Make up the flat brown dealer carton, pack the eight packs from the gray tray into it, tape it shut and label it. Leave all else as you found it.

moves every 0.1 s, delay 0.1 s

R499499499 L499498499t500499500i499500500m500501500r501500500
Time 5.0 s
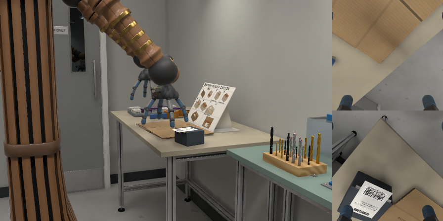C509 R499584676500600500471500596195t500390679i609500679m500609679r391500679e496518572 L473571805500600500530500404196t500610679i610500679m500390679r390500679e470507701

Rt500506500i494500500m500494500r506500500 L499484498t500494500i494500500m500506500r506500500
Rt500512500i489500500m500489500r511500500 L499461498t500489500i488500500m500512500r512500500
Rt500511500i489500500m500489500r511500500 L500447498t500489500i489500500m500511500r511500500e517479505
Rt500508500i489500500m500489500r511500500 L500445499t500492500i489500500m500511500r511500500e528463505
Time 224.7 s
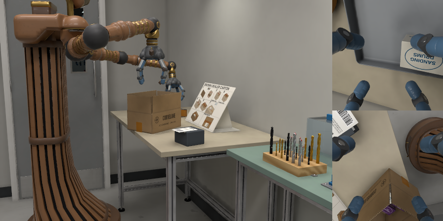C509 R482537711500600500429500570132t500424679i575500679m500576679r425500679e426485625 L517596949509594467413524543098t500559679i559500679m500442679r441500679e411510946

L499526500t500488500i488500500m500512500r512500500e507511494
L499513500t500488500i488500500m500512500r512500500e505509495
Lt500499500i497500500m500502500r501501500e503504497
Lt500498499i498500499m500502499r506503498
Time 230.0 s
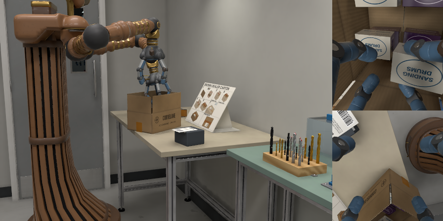C509 R482537710500600500429500570132t500424679i575500679m500576679r425500679e426485625 L490579806520597483402518488060t500547679i534500674m500467674r454495678e449477914

L499535502t500497499r503503499e506524497
L499527502t500501500m500499500r499501500
L498514502t500502500i502500500m500498500r499502500
L498503501500500499500t500502500i503500500m500497500r499501500
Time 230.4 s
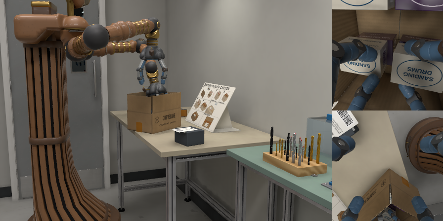C509 R482537710500600500429500570132t500424679i575500679m500576679r425500679e426485625 L490594807520597483402518487061t500548679i534500674m500467674r452494678e451488913

Lt500502500i503500500m500496501r498501500
L499500501t500505500i509500502m500490502r494502500
Lt500510500i516500503m499478504r489504500
Lt500507500i516500504m499474505r491504501
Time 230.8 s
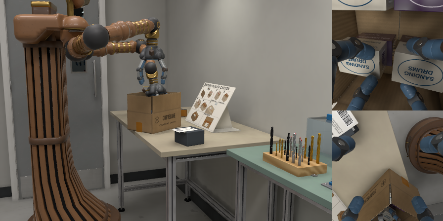C509 R482537710500600500429500570132t500424679i575500679m500576679r425500679e426485625 L490594807521596484403519487072t500553679i541500675m501461675r448496678e451489913

Lt500502500i512500503r497503501
Lm500494501
Lt500502500i507500501m500499500r498501500
L499498501
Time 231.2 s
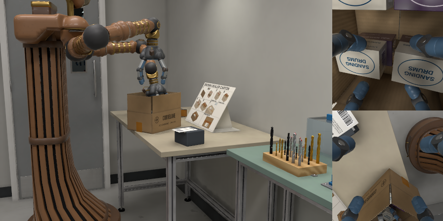C509 R482537710500600500429500570132t500424679i575500679m500576679r425500679e426485625 L490594807520597484403518487098t500558679i555500679m500440679r442499679e451489913

hold
L499498501
hold
hold
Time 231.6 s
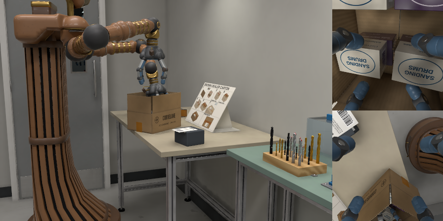C509 R482537710500600500429500570132t500424679i575500679m500576679r425500679e426485625 L490593807520597484403518487101t500560679i560500679m500440679r440500679e451489913

hold
hold
hold
L498500502
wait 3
R494500511500515500500 L499480501t500498499i497500499m500503499r503500499
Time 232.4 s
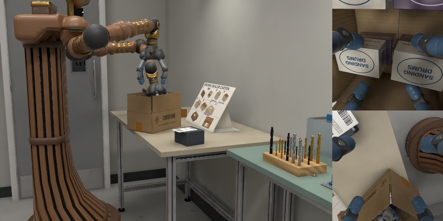C509 R482537710500600500429500570132t500424679i575500679m500576679r425500679e426485625 L490593807520597484403518487101t500560679i560500679m500440679r440500679e451489913

R490502520500530500500e510485507 L499461501t500494499i492500499m500508499r508500499e495474502
R488502523499535500500e512481509 L498451501t500495500i495500500m500504500r505500500e494467501
R489501523500535500500e512482509 L499448501t500491501i492500501m500508501r508500501e492467501
R489501523501534500500e512483510 L500447501500501501500t500489501i489500501m500511501r511500501e491469500
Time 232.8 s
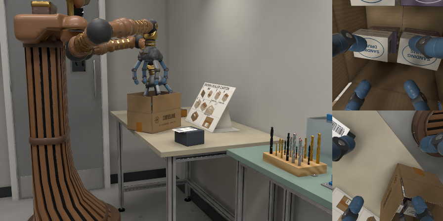C509 R479538718500600499465500594132t500424679i575500679m500576679r425500679e429479627 L490577807521596484403519487090t500555679i554500679m500445678r445500679e449479914

R489502523500534500500e513483511 L501449500500502502500t500488500i488500500m500511500r512500500e492473500
R490502523500535500500e514483512 L505453500500503504500t500487500i487500500m500513500r513500500e494480499
R490502523501535500500e513482512 L509458500499504506500t500487500i487500500m500512500r513500500e497489497
R489502523501535500500e512482513 L513465499499507509500t500487500i487500500m500512500r513500500e504498495
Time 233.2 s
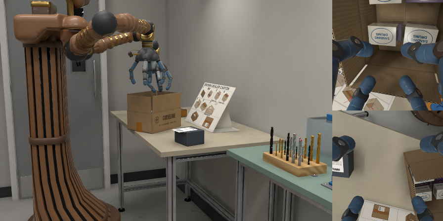C509 R475540728500600499518501598132t500424679i575500679m500576679r425500679e434471632 L492555807516597483402515491060t500539679i540500679m500459679r460500679e445467915

R489502522500535500500e513481515 L517471499499509511500t500487499i486500499m500513499r514500499e510505490
R490502522500534500500e513481515 L520476498498510513500t500487499i486500499m500513499r514500499
R490501523501534500500e513481517 L522481498498511514500t500489500i487500500m500512500r513500500
R489501523501535500500e514484517 L523488498497512514500t500496500i494500500m500511500r506500500
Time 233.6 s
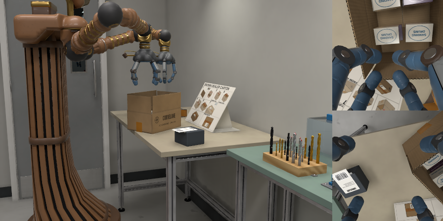C509 R471541738500600499566501576132t500424679i575500679m500576679r425500679e439461639 L499543806497598480400497505028t500522679i523500679m500475679r476500679e448467912

R489502522501535500500e519501514 L524494497497512514500t500497500i495500499m500505500r505500499
R489502522501534500500e520503515 L525501497497511513500t500498499i496500498m500502498r503500498
R489502522501534500500e521504516 L527508497497511513500t500494498i491500496m500506496r509500496
R489502523500535500500e523506517 L526513497496510512500t500499499i498500499m500503499r502500499
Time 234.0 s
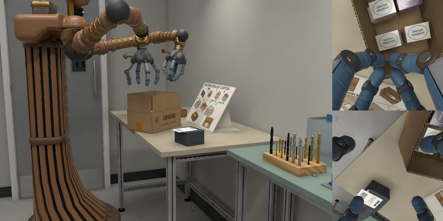C509 R466542747500600500595500531132t500424679i575500679m500576679r425500679e446457646 L510541805472593477405477523015t500517678i516500678m500482678r483500678e458476900

R489502523500535500500e524511517 L525517497496509511500t500496498i494500497m500507497r506500497
R489502523501534500500e522510518 L525519498497507509500t500494497i491500495m500511495r509500495
R488502523501534500500e523512518 L525521497498505506500t500493496i490500494m500511494r510500494
R488502522500535500500e523511520 L524523496500503503500t500504502i506500503m500495503r495500503
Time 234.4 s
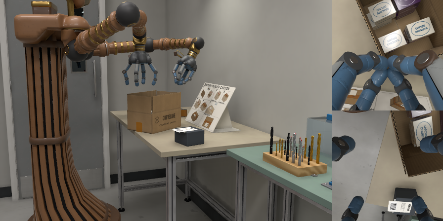C509 R462543757500600500598500478132t500424679i575500679m500576679r425500679e456459654 L521548803454586476414464536004t500512676i511500675m500488675r489500675e467487884

R490502521500532500500e518501522 L522523497t500505503r494500504
R493501514501520500500 L513515499501500499500
L503505501
hold
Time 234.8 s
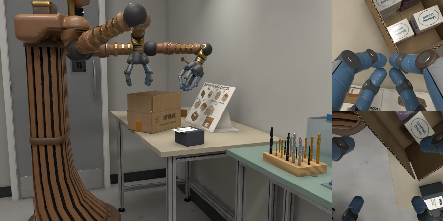C509 R459544764500600500582500443132t500424679i575500679m500576679r425500679e463459662 L529556802451584477416462538014t500517679i516500678m500483678r484500679e472493870

L498499501500500499500
hold
L499500501
hold
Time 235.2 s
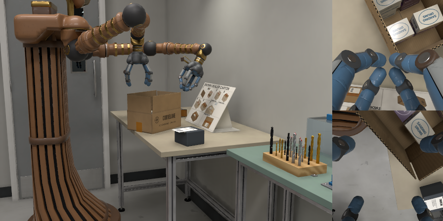C509 R459544764500600500582500443132t500424679i575500679m500576679r425500679e462459661 L529556802452585477416463538014t500517679i517500678m500483678r483500679e471493870

hold
R498499502
hold
R499499502
hold
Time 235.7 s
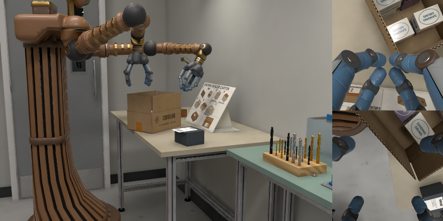C509 R459544764500600500582501443132t500424679i575500679m500576679r425500679e463459662 L529556802452585477415463538014t500517679i517500678m500483678r483500679e471493870

hold
hold
B500498502
B499492510
B499483520
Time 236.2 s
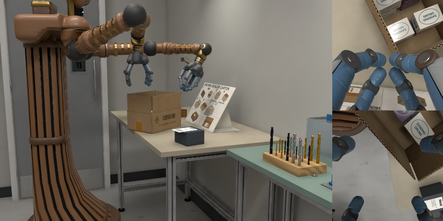C509 R459544765500600500582500443132t500424679i575500679m500576679r425500679e463459662 L529556802452585477415463538014t500517679i517500678m500483678r483500679e471493870

B498474530
B498466539
B497459548
B498452555
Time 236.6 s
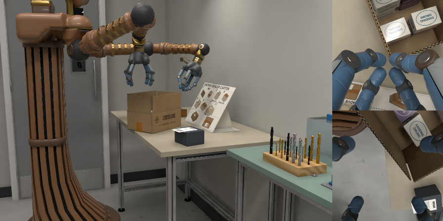C509 R461544764500600500587500451132t500424679i575500679m500576679r425500679e474459662 L528556807454585473412463531014t500517679i517500678m500483678r483500679e464493870

B498447561
B498444566
B498442569
B498440570
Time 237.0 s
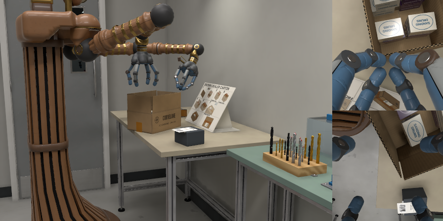C509 R466544762500600500595500468132t500424679i575500679m500576679r425500679e498459664 L523556816460585465408463514014t500517679i517500678m500483678r483500679e449493867

B498440570
B498441569
B498444565
B498449560
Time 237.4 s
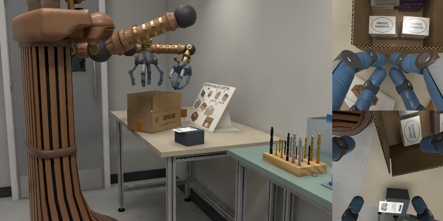C509 R472544761500600500599501489132t500424679i575500679m500576679r425500679e524459672 L516556826469585457407463494014t500517679i517500678m500483678r483500679e433493860

B498455554
R497499502500500499500 B498461547
R497499501 B498468538
B498476528
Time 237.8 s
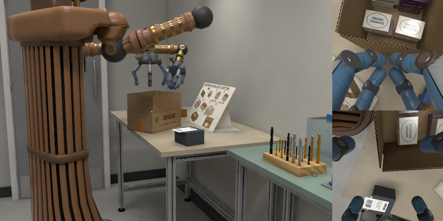C509 R477544761500600500600500505132t500424679i575500679m500576679r425500679e543459683 L510556833476585453410463478014t500517679i517500678m500483678r483500679e422493852

B498485518
B499493508
hold
hold
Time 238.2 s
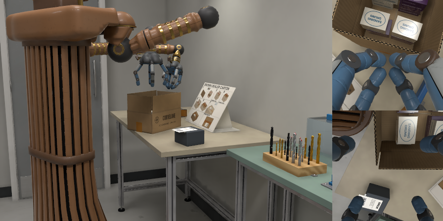C509 R479544761500600500599500512132t500424679i575500679m500576679r425500679e549459687 L507556835479585451411463473014t500517679i517500678m500483678r483500679e418493849

hold
hold
hold
R498515497500501500500 L500493496500501500500
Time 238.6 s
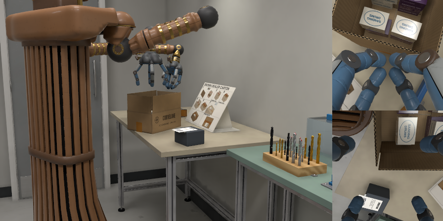C509 R478544761500600500599500512132t500424679i575500679m500576679r425500679e549459687 L506556836479585451411463473014t500517679i517500678m500483678r483500679e418493849

R498528496500502500500 L502489494500502500500
R498520497 L501492496
hold
hold
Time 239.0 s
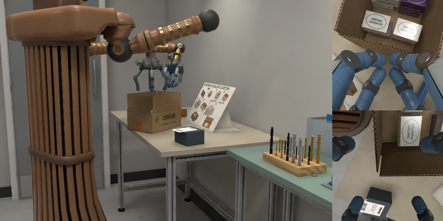C509 R479552760500600500600500510132t500424679i575500679m500576679r425500679e550463688 L508553834478585452411462475014t500517679i517500678m500483678r483500679e420492848

hold
hold
L499499499
R500510502 L498510499
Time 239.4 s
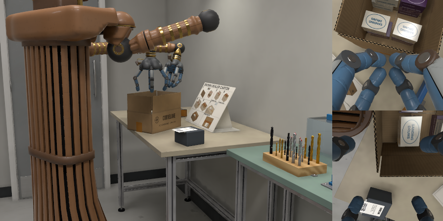C509 R478552760500600500600500510132t500424679i575500679m500576679r425500679e550463688 L507553834478585452411463475014t500517679i517500678m500483678r483500679e420492848

R501527506500499500500 L495531498500499500500
R503533512e504520516 L491541495499499501500e496523503
R505526517 L487536490497499501500e493520505
R507516518 L484525484495499502500
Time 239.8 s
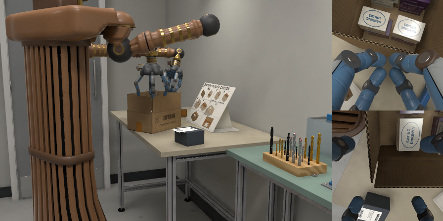C509 R480562763500600500599500511132t500424679i575500679m500576679r425500679e551469692 L506564833478584451411462474014t500517679i517500678m500483678r483500679e418498849

R510509519 L480518479493499502500
R512507521 L480515476492500503500
R513508522e501507511 L481518478490500504500
R514510522e500507512 L484521481489500505500t500505503
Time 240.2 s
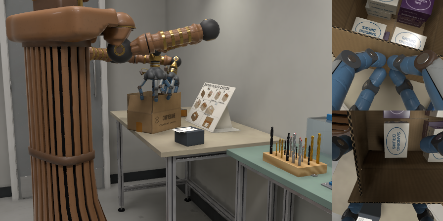C509 R484567771499600500599501511133t500423679i575500679m500576679r425500679e552474696 L499573825475579443413456477010t500513677i517500678m500483678r483500679e412506853

R514514521t500502500e500510512 L488521486489500505500t500505502
R512517519 L491519490491501504500
R510519516 L494515493493500502500t500499500m500499501
R508520513501501499500 L495511495496500502500r495501503
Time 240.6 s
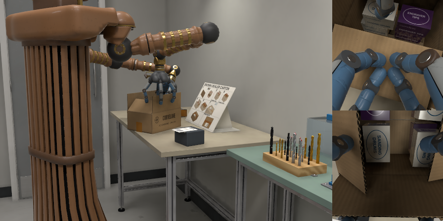C509 R491574780499600499599501512134t500422679i575500679m500576679r425500679e552478700 L494581819470567432416448484014t500518679i517500678m500485677r487500677e412516851

R506520511t500504500 L497507498498500501500m499497503
R504519508 Lr494500503
R503518506 L498502499499500500500m498496503r494499503
R502513503t500504500e499506506 L502492506500499501500t500503500i503500501m498492503r490499503
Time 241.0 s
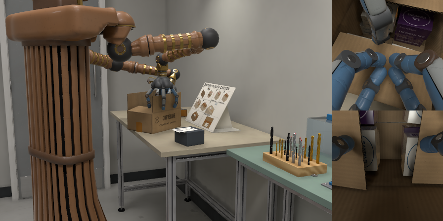C509 R494582785499600499599501512133t500423679i575500679m500576679r425500679e552484704 L493584818470564429417446486011t500517679i517500678m501486678r486501678e413519850

Rt500503499 L509475520501497501500m498491503r489499503
R498501500i501500500 L510462530503494500500i502500500m500495500r495499500e509476498
L505460533504491499500m501500499r502500499e498474505
Ri502501500m499500500 L495464535505488499500e484476514
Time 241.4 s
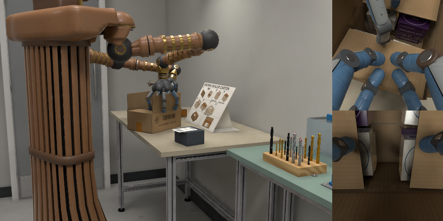C509 R495586786499600500599501511131t500425678i574500679m500576679r425500679e552486704 L497575825473565429418446481021t500519679i519500679m499478680r476500680e415513850

Ri503501500 L485469535506486499500m500501499r503500499
Rt500501501 L474476531505485499500m500501499
Rt500500501 L464484525505485499500
L458494516504485499500e435495524
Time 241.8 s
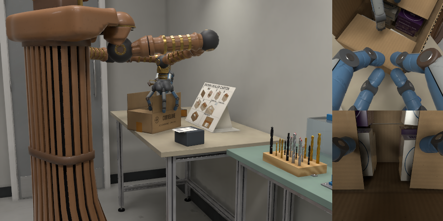C509 R495586786499600500599501511130t500426678i575500679m500576679r425500679e552486704 L492562840488571431423449461020t500519679i519500679m500480679r480500679e400504860

R497501500i503500500 L457502506503485499500e433497520
R497501500m501500500 L459510497503486499500
Rt500499501i503500500 L462516488502487499500
Rt500498501i503499500 L473512487501490499500
